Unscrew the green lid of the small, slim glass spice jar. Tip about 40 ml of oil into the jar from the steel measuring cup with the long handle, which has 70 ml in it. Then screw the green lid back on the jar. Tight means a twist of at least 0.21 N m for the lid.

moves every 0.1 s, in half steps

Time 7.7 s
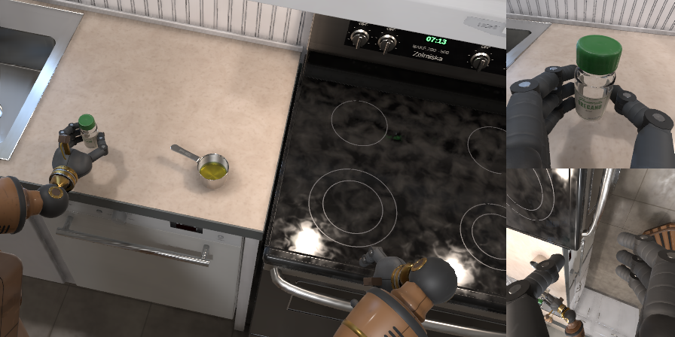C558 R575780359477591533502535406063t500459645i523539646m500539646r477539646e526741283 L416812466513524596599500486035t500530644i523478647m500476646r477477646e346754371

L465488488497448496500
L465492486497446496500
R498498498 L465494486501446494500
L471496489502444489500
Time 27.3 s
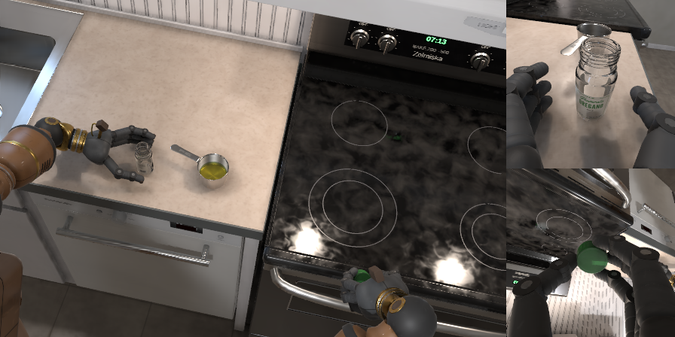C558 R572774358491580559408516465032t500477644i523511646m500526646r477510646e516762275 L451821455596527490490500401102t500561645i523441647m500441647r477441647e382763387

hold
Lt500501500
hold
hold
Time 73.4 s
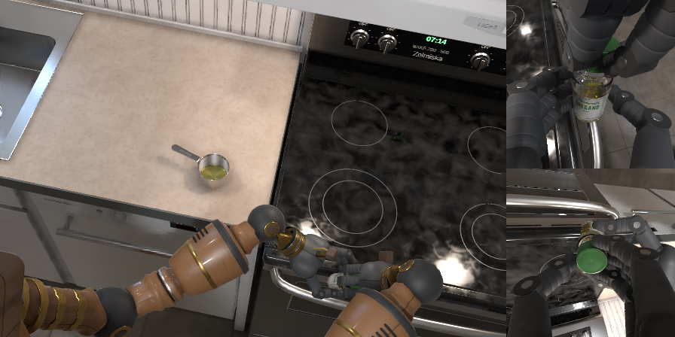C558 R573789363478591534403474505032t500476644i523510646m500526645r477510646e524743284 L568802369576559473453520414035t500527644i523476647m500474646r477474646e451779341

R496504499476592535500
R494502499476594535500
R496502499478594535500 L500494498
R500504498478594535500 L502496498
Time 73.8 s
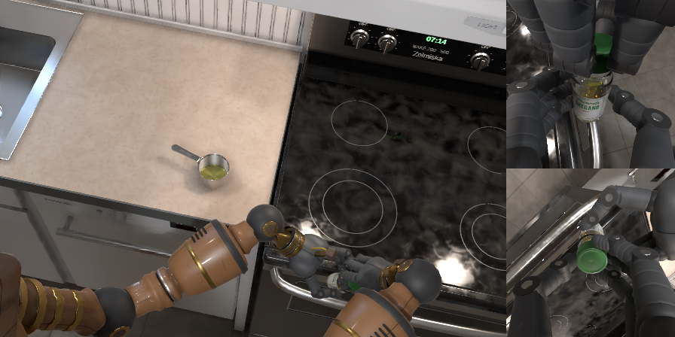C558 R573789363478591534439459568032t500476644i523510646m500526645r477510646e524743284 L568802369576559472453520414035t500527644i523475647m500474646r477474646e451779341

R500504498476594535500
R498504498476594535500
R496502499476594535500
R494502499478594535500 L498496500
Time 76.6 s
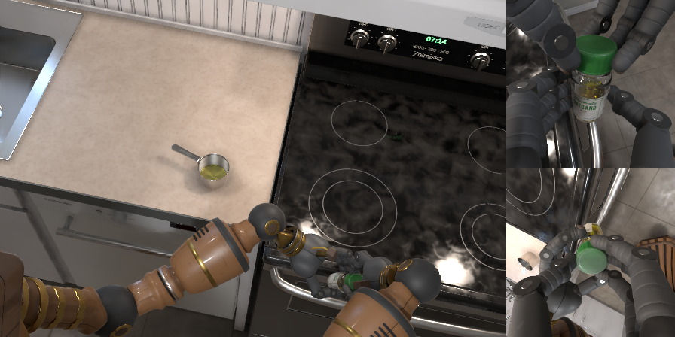C558 R573789364478591535516538409032t500476644i523509646m500526645r477510646e524743284 L568802368575560471451519415035t500526643i523474647m500473647r477473647e451779341

hold
hold
Rt500521492i500493497m500484495r500491496
Rt500507498i500497499m500495499r500497499
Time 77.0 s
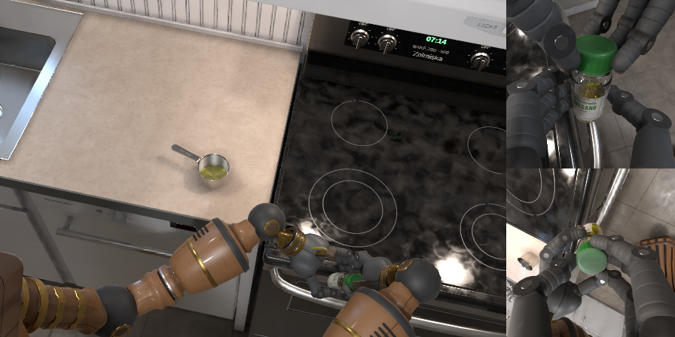C558 R573789364478591535516538409032t500476644i523509646m500526645r477511646e524743284 L568802368575560471451519415035t500526643i523474647m500473647r477473647e452779341

Rt500499500i500501500m500501500r500501500
Rt500498500i500502500m500502500r500502500
R496502499498504502500t500498500i500504500m500503500r500503500
Rt500497500i500506500m500504500r500504500
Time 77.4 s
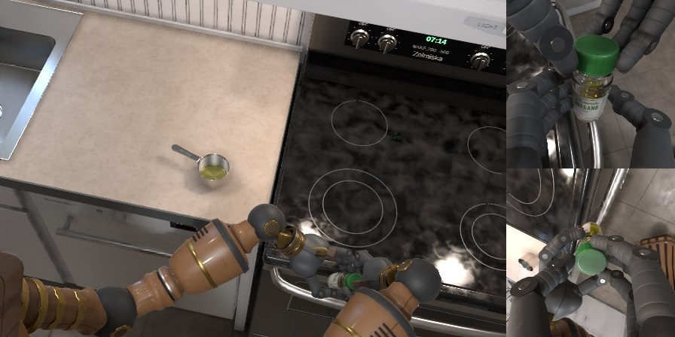C558 R572789363478591534514538409039t500472645i523509645m500528645r477514646e524743284 L568802369576559472453520414035t500527644i523476647m500474646r477474647e451779341

R498502498t500488500i500525501m500513501r500516500
Rt500482500i500528501m500515501r500527500 Li500516495
Rt500486500i500527500m500510501r500522500
Rt500495500i500512500m500503500r500512500
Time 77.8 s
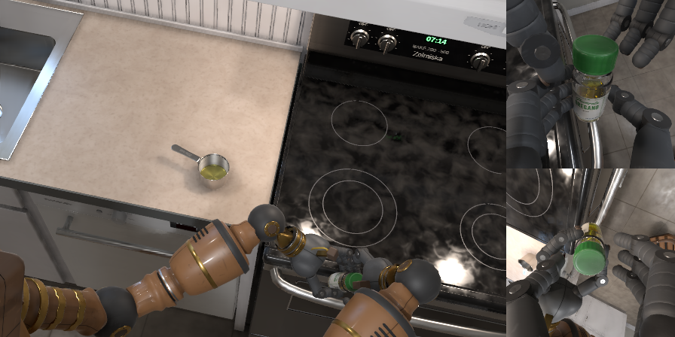C558 R572790364477591534514538408066t500458645i523538646m500541647r477537646e524743284 L568802369576559473453520414035t500527644i523475647m500474646r477474647e451779341

Rt500501500i500503500m500497500r500503500 L498500498
R497490496t500503500
R501486496 L498498498
R508476490 L500498500
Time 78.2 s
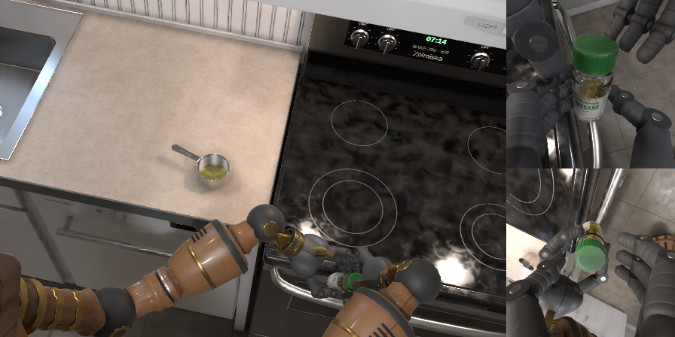C558 R572788363477591534514538408061t500460645i523539646m500539646r477538646e524743284 L568802369576559473453520414035t500527644i523475647m500474646r477474647e451779340

R511466484 L498500502
R512460475 L486500511498502498500
R512460469 L468502523496506499500
R512464459 L443506544492510500500
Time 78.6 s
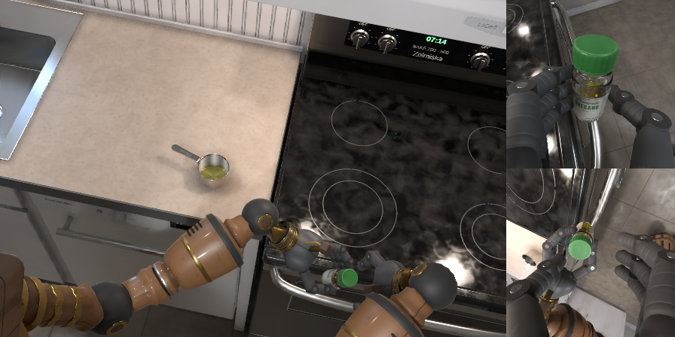C558 R576779357478591535514538409061t500460645i523539646m500539646r477538646e526744282 L564802372575558469451518415035t500527644i523475647m500474646r477474647e449780343

R511470453 L424508561488514500500
R513478449 L410514572488520500500
R513482453 L407514577488522500500
R509488464 L405512577488522500500
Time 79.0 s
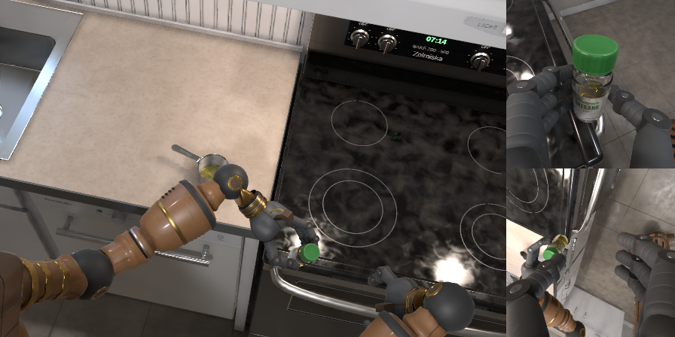C558 R578775347478591535514538408061t500460645i523539646m500539646r477538646e527749276 L544805388569555453439510421035t500527644i523475647m500474646r477474647e438779360

R505492475 L405510575490522500500
R502496487 L403510576492522502500
L401506576494522501500
L400504574494522503500
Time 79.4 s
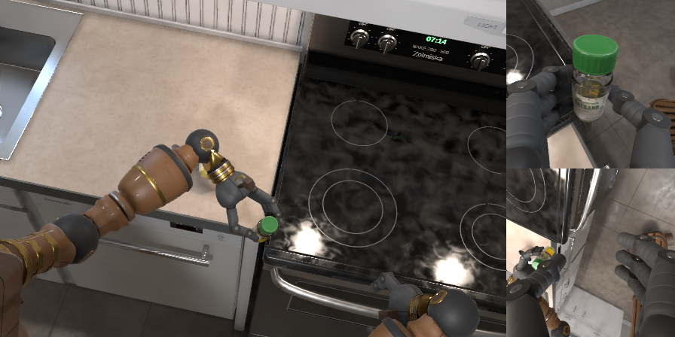C558 R579774344477591534514538408061t500460645i523539646m500539646r477538646e528750275 L523808404560552440427506432035t500527644i523475647m500474646r477474647e429773375

L402502572497522505500
L404498571501524506500
L404496571505526507500
L401494570510526508500
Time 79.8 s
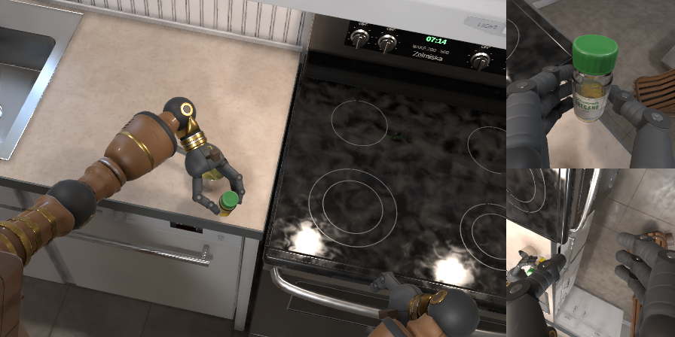C558 R579774344477591534514538408061t500460645i523539646m500539646r477538646e528750275 L501807420546555431416504446035t500527644i523475647m500474646r477474647e428761388

L401496566514528508500
L400502562520530508500
L401506558527530511500
L405512555531534512500
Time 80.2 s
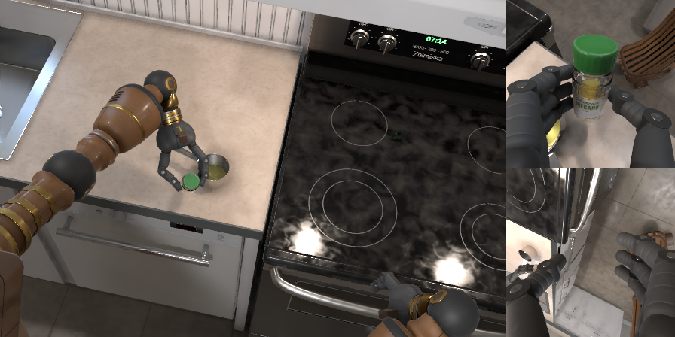C558 R579774344477591534514538408061t500460645i523539646m500539646r477538646e528750275 L479808434528568432406505466035t500527644i523475647m500474646r477474646e429748397

L412516552533538512500
L424516547532544510500
R500498498 L431514542531548510500
L438508536525550512500
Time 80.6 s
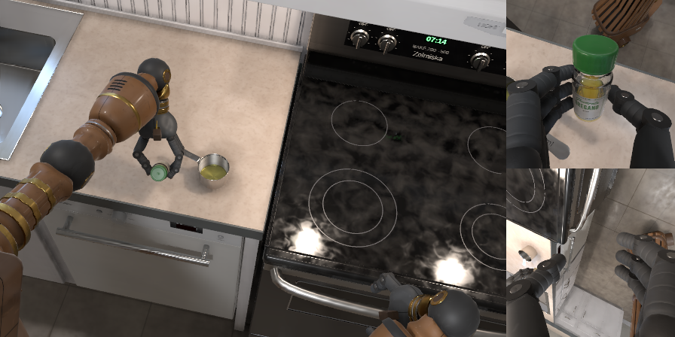C558 R579774344477591534514538408061t500460645i523539646m500539646r477538646e528750274 L462812444503583444400503500035t500527644i523475647m500474646r477474646e428743399

R498498500 L443506533521552512500
L449502532517552513500
R500500500 L448500528511552516500
L452496526507554517500
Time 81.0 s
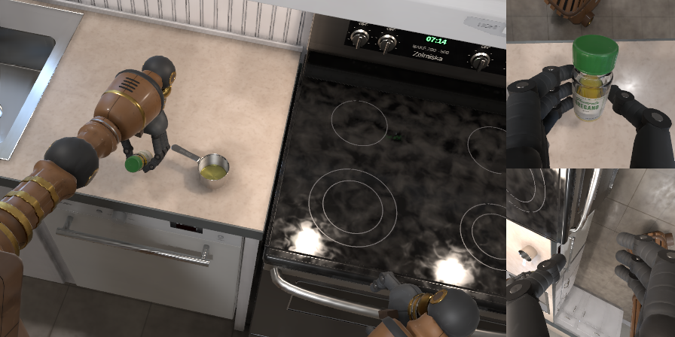C558 R579774344477591534514538408061t500460645i523539646m500539646r477538646e528750275 L449813450475586456407492537035t500527644i523475647m500474646r477474646e431741400

L456496523503554518500
L459494518498554521500
L460494514494552523500
L462496513492550524500
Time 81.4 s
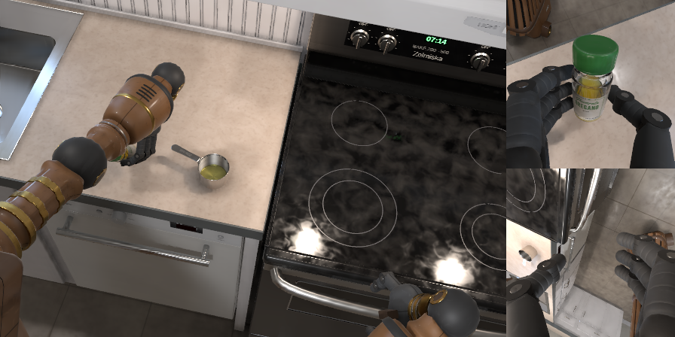C558 R579774344477591534514538408061t500460645i523539646m500539646r477538646e528750275 L439812454448579468430483569035t500527644i523475647m500474646r477474646e435740399

L461496511488550525500
L463496511485550525500
L461498511485548527500
L462498513485546527500
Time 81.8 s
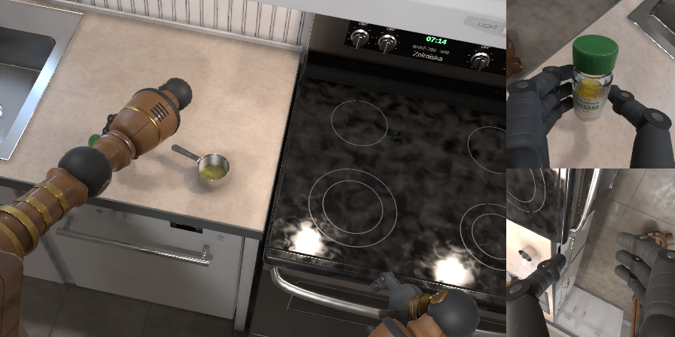C558 R579774344477591534514538408061t500460645i523539646m500539646r477538646e528750275 L430811457426564482463482591035t500527644i523475647m500474646r477474646e437743396

L462502513485546527500
L458502514485546525500
L454502513486548525500
R498498500 L451500509492546522500
